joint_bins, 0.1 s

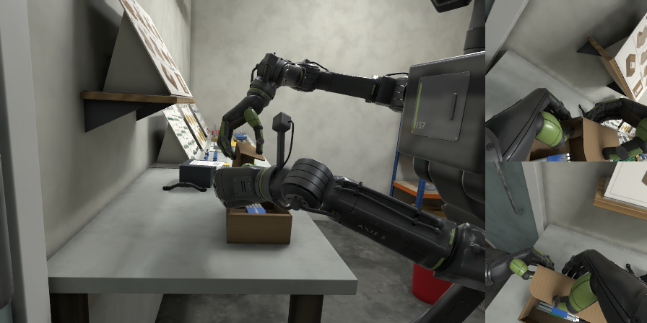R joints 100 27 -98 93 80 -57 81, 542 3 1036, -17 42 -89, 98 0 -19, 44, tips 17 12 125, 21 71 125, 4 71 125, -12 72 121, -27 74 109. L joints 31 28 -28 93 79 -38 55, 568 49 995, 2 -99 -13, -98 -4 19, 2, tips 12 -29 124, 20 -43 121, 5 -49 123, -12 -55 121, -25 -60 109. Torso joints 434. Base. Camera 592 681 1144, -7 -98 -19, -100 6 5

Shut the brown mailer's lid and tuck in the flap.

125 124 131 115 143 120 116 78 129 127 128 128 126 128 128 128 128 128 128 128 128 128 128 128 128 128 128 128 128 128 0 128 128 128 128 128 128 128 128 128 128 128 128 128 128 128 128 128 128 128
